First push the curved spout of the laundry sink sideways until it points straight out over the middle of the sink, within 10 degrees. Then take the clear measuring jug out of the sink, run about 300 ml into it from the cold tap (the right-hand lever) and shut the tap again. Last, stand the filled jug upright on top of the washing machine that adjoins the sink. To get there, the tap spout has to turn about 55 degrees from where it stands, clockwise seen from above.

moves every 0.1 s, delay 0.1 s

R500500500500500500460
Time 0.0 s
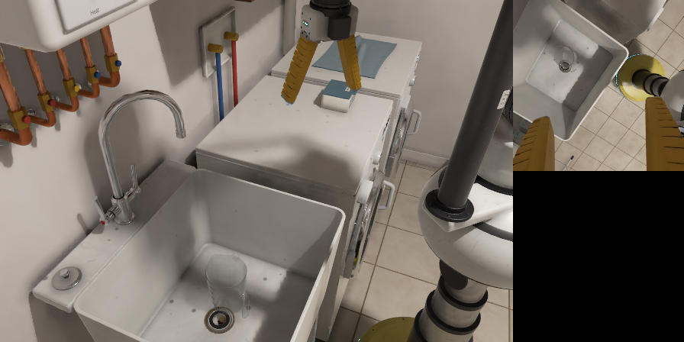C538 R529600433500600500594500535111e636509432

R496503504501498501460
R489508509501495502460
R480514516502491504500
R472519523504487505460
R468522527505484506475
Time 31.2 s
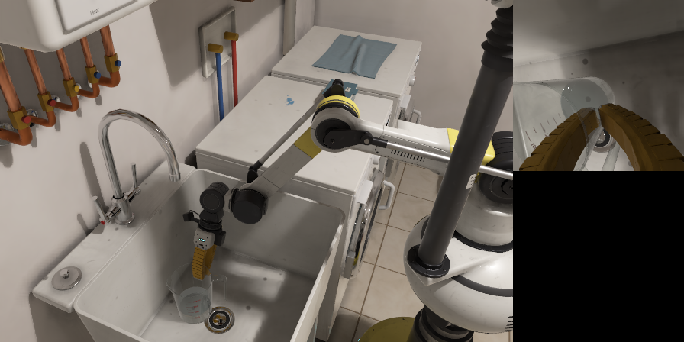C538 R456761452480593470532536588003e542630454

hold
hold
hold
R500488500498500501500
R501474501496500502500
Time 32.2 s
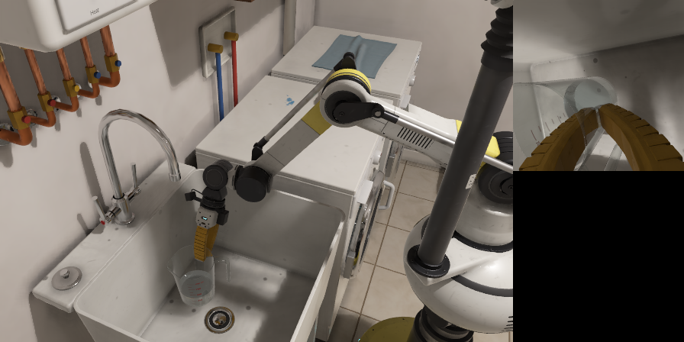C538 R459741456478592467532539586003e547612456

R506473508
R503486504
R502494501
hold
hold
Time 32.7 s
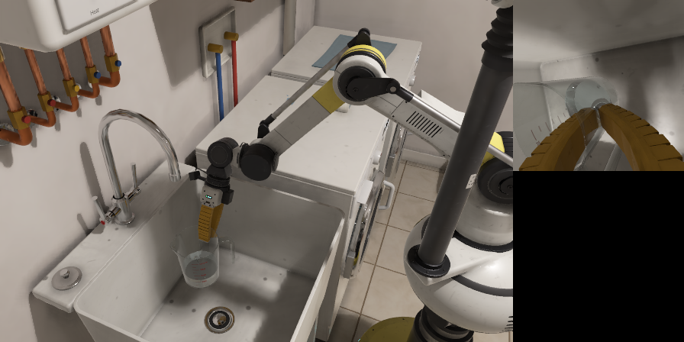C538 R462728459478592466532539586003e552602457

R504489505498501500500
R508479511498502500500
R512467518499504501500
R515460522499505501500
R517455524499505500500
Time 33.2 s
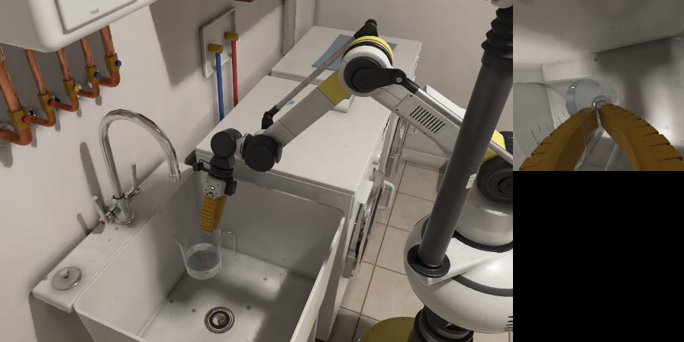C538 R465721464477591466534540585003e556596459

R518454525499505500500
R517456524499505501500
R517455525499505501500
R517456524499505500500
R517455525500505500500
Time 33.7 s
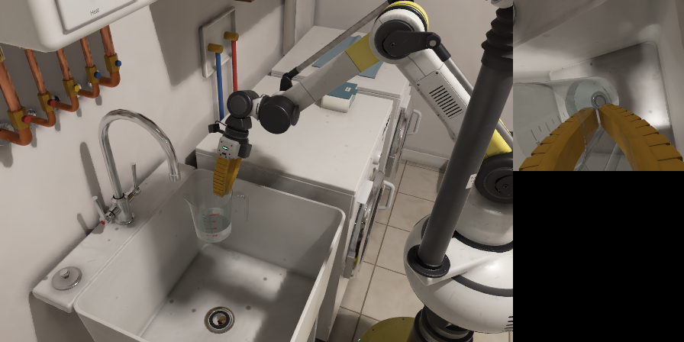C538 R474697477474591468542541581003e571579460

R519457526500505500500
R522460529499505501500
R526466533499506501500
R529472535499508501500
R531479536500509500500
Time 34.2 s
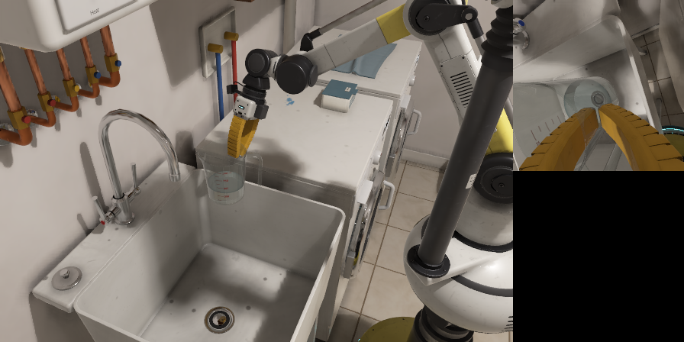C538 R485676491471591471550541577003e586568460

R534485538500510500500
R535492539499510500500
R536497539499510500500
R537500540500510500500
R537500539500510500500
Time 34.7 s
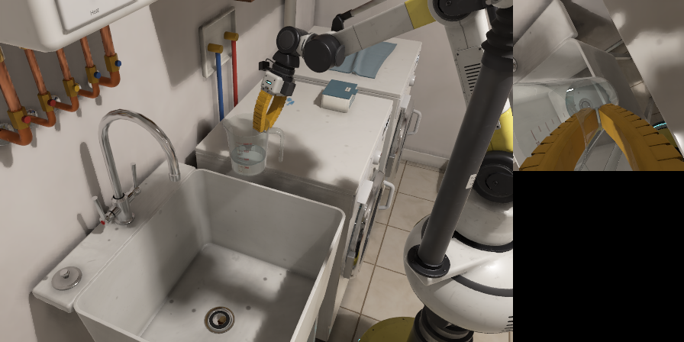C538 R503670511466591476562541566003e597562463

R537500540500510500500
R537500540500510500500
R536500539500510500500
R537500540499510500500
R537500540499510500500
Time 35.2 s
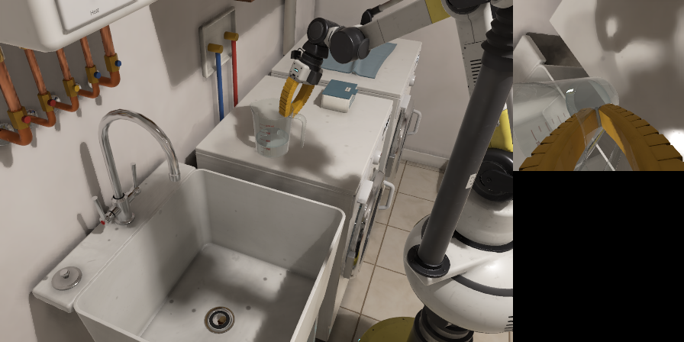C538 R522670532462591483573541554003e605561467

R535502538500510500500
R530507532500509500500
R525514526500508500500
R516521518500505500500
R509524510
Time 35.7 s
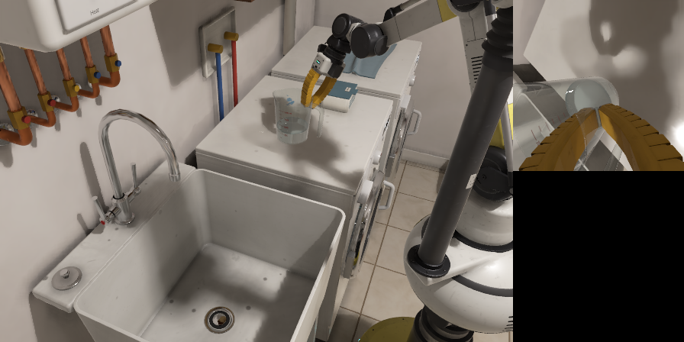C538 R540675551459591489582541540003e610564476

R504521504
R502516501
R501512500
R500509500500500500540
R500505500500500500540
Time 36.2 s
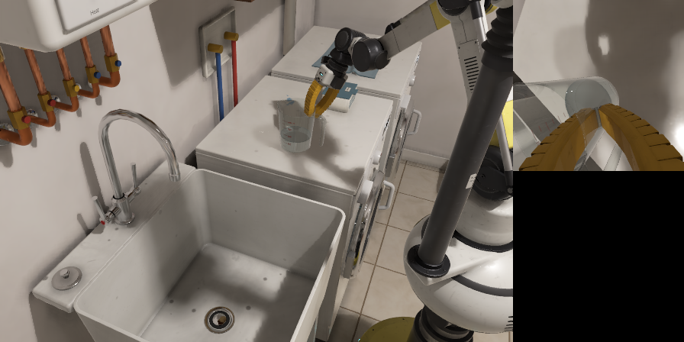C538 R542685553460591490582541540003e608567480

R500501499500500501540
R500500500500500501540
R500500500500500500540
R500500500500500500518
hold
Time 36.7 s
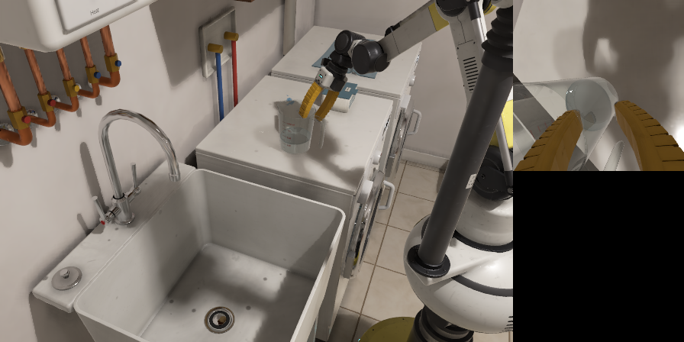C538 R542686553459591490582541540048e608568481

hold
R501490500
R502478501
R504465501
R506458502500500500540
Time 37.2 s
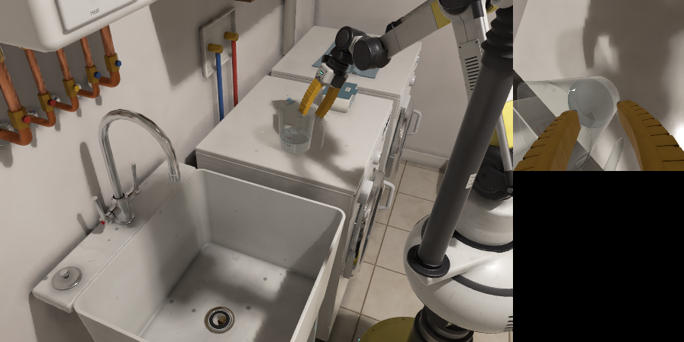C538 R542681553459591490582541540051e609566479

R516457501500500500540
R527463500500500500540
R535472500500500501540
R538479500500500501540
R533485499500500500540
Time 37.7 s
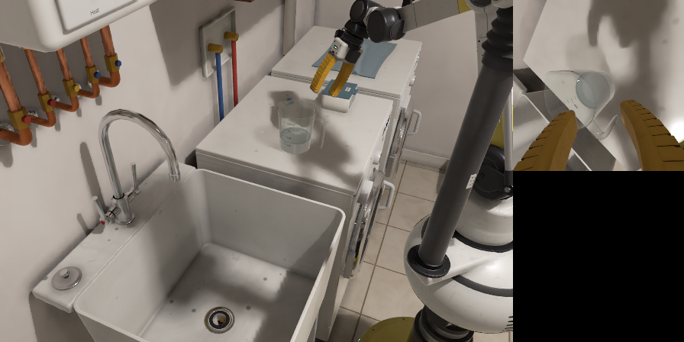C538 R552662554459591490582541540068e617559468

R522490499500500500521
R511496500
hold
hold
hold
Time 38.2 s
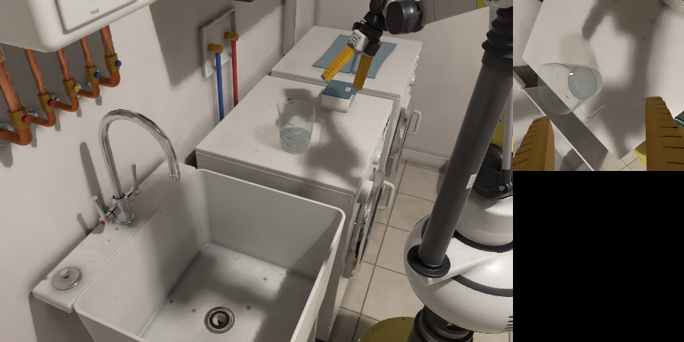C538 R563657553459591490582542540111e621556464

hold
hold
hold
hold
hold
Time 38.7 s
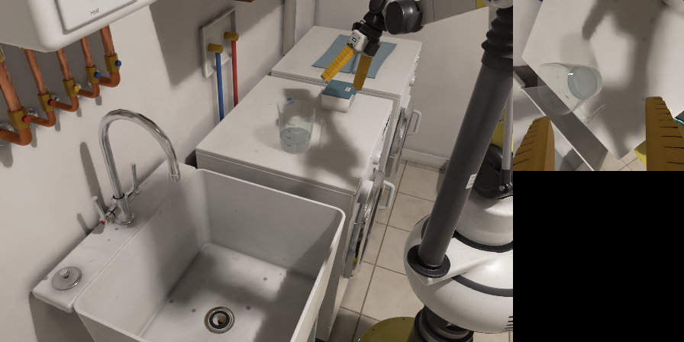C538 R563657553459591490582541540111e621557464

hold
hold
hold
hold
hold
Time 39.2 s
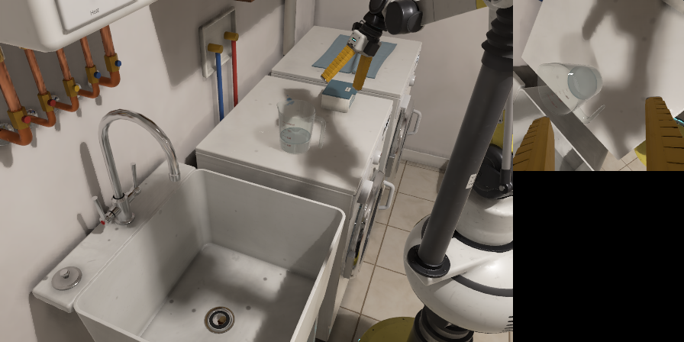C538 R563657553459591490582541540111e621557464

hold
hold
hold
hold
hold
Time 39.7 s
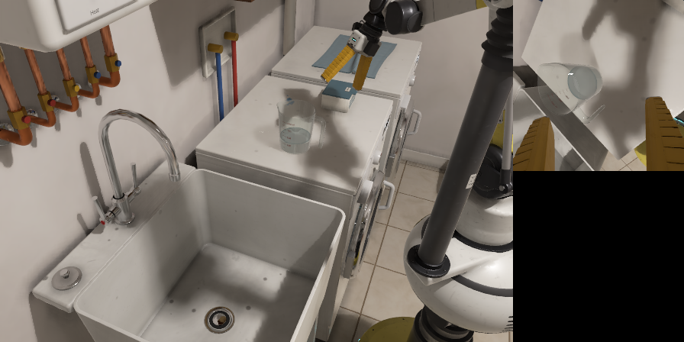C538 R563657553459591490582541540111e621557464

done
